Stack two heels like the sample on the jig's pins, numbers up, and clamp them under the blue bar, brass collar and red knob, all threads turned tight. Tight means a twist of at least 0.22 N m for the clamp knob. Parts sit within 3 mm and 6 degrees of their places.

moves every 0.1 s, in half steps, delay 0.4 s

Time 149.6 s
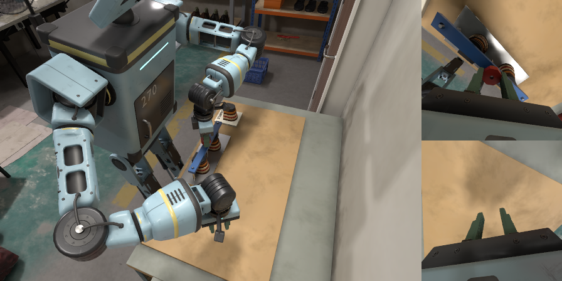C547 R499697335500600500403500476035e430628303 L490682415501600500507500400036e534615476

L500502500500578500500
L500502500500560500500
L500502500500542500500
L500502500500528500500
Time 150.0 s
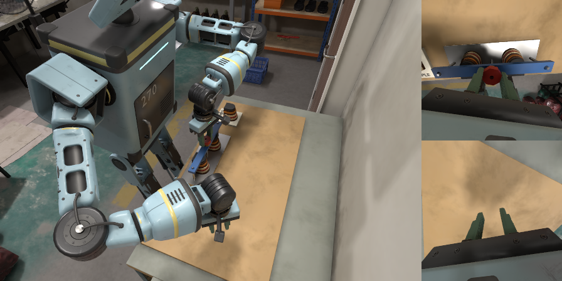C547 R499697335500600500403500476035e430628303 L490682415501600500431501427036e534611475

L500502500500516500500
hold
L500502500500502500500
hold
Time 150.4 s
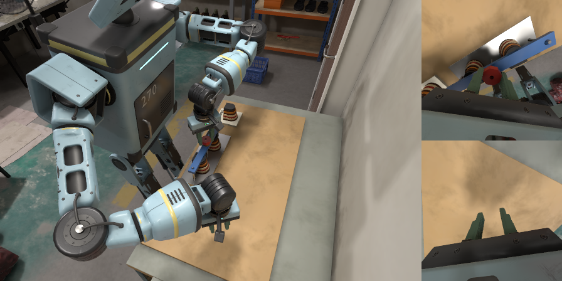C547 R499697335500600500403500476035e430628303 L490682415501600500408501460036e534609474

hold
L500502500500502500500
L500502500500504500500
L500502500500506500500
L500502500500508500500
hold
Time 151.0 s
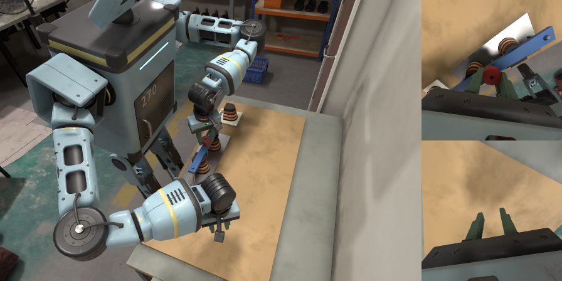C547 R499697335500600500403500476035e430628303 L490682415501600500407501464036e534608474

hold
L500502500500500500510
hold
hold
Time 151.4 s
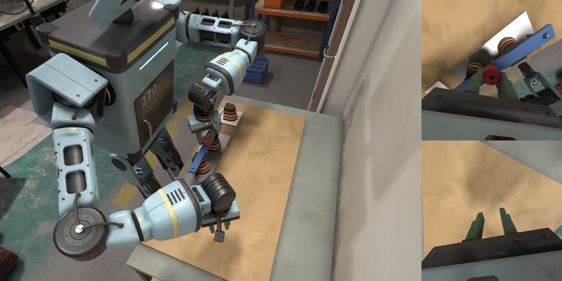C547 R499697335500600500403500476035e430628303 L490682415501600500405501468036e534608474

hold
L500500500500496500500
L500500500500466500500e501500502
L500500500500434500500
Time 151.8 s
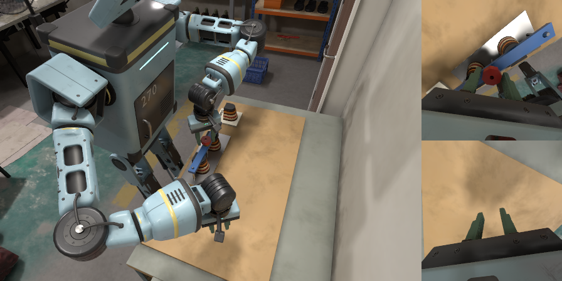C547 R499697335500600500403500476035e430628303 L490683415501600500405501469046e534608474

L500500500500420500500
L500500500500420500500
L500500500498434501500
L500500500500452500481
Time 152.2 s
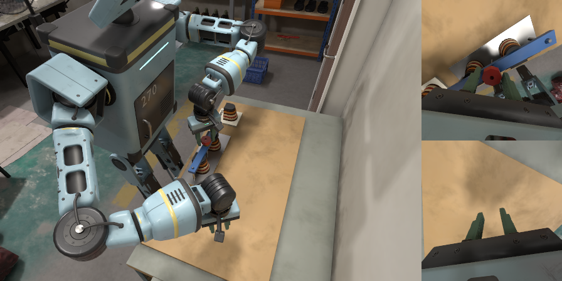C547 R499697335500600500403500476035e430628303 L490683415501600500412501453046e534608474

L500500500500472500500
hold
L500500500
L500500500500506500500
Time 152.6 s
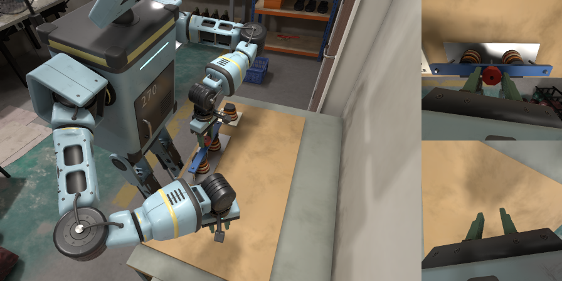C547 R499697335500600500403500476035e430628303 L490683415501600500444500417046e535611475

L500500500500532500500
L500500500500562500500e502482495
L500500500500580500500
L500500500500580500500
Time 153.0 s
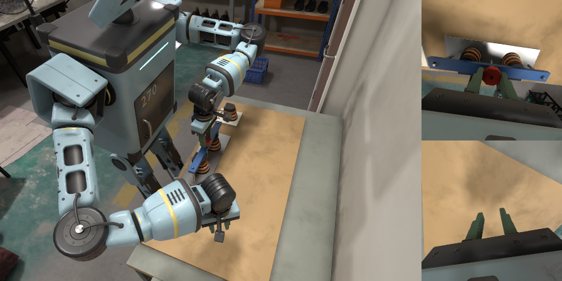C547 R499697335500600500403500476035e430628303 L490683415501600500454500411036e534612475

L500500500500576500500
L500500500500570500500
L500500500500560500500
L500500500500546500500
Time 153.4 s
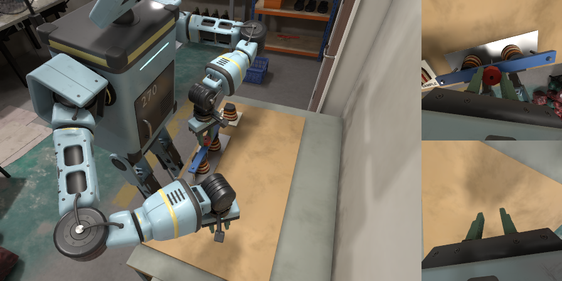C547 R499697335500600500403500476035e430628303 L490683415501600500425501434036e535610475

L500500500500486500500
L500500500500472500500
hold
hold
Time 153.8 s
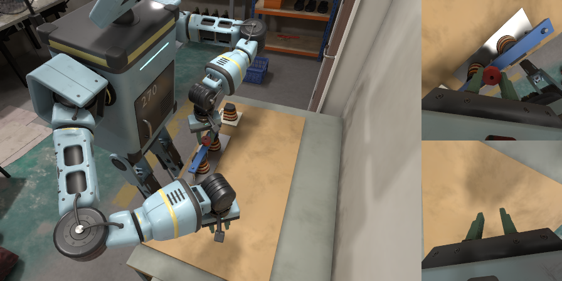C547 R499697335500600500403500476035e430628303 L490683415501600500402501479036e535608474

hold
L500500500500494500516
hold
L500494500500498500500
L500484500
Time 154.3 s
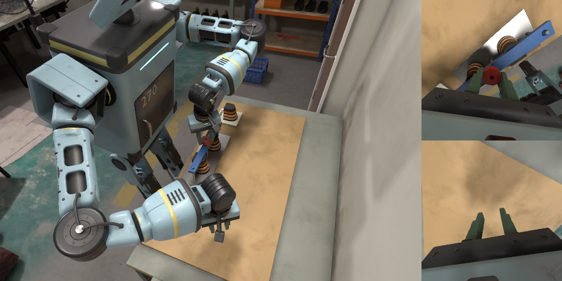C547 R499697335500600500403500476035e430628303 L490683415501600500404501472036e535608474

L502464503
L506446510
L516434528
L526432547
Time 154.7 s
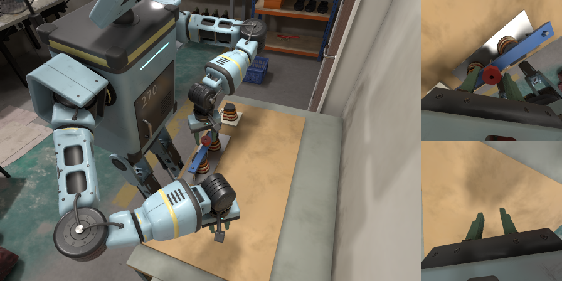C547 R499697335500600500403500476035e430628303 L490682415501600500405501470052e535608474

L533442559
L533456559
L525474544e502478556
L511490524
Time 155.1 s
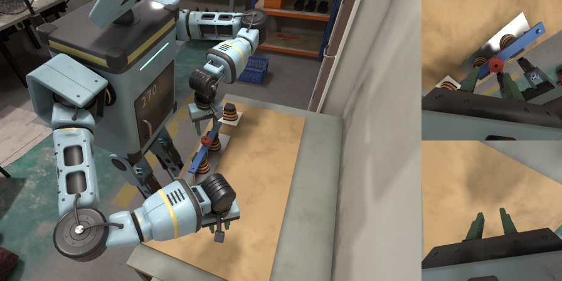C547 R499697335500600500403500476035e430628303 L492669419501600500405501470052e536602479

L505498509
L501500502
hold
hold
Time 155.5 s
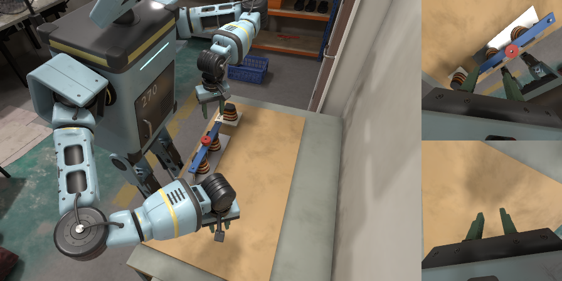C547 R499697335500600500403500476035e430628303 L498661430500600500405500470052e537595494

hold
hold
hold
hold
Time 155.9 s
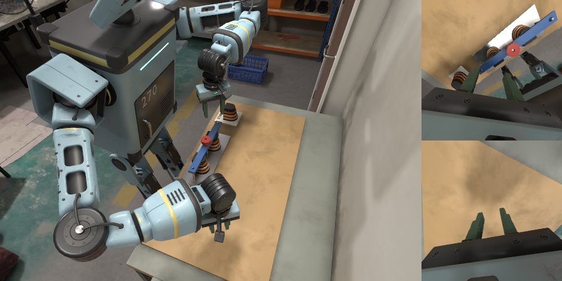C547 R499697335500600500403500476035e430628303 L498661430500600500405500470052e537594496

hold
hold
hold
hold
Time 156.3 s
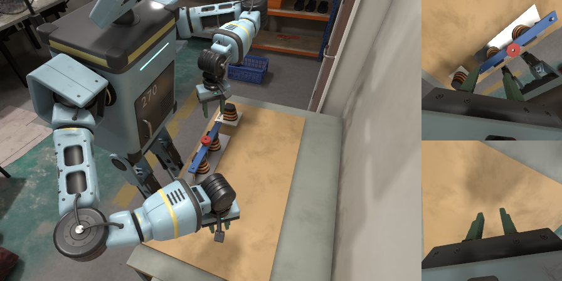C547 R499697335500600500403500476035e430628303 L498661430500600500405500470052e537595496

done
